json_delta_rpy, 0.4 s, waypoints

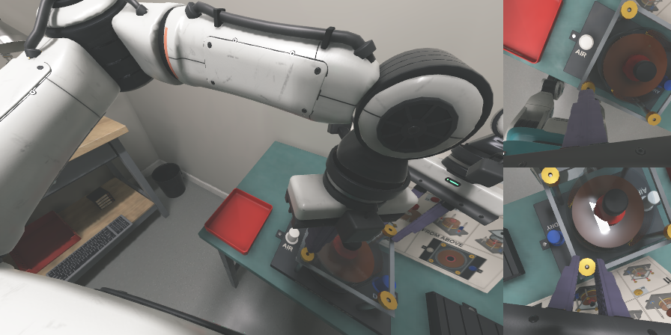R 389 -238 1003, -19 20 -96, 72 70 0, 23. L 291 -58 1053, 0 0 -100, 32 -95 0, 0. Base. Head 15 45. Camera 149 20 1365, 69 18 -71, 25 -97 0

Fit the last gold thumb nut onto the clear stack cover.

{"right": {"grip": 0.01}, "left": {"position": {"x": 0.0, "y": 0.0, "z": -0.2}, "grip": 0.27}, "base": {"forward": -0.1, "left": 0.0, "turn_left": 0.0}}
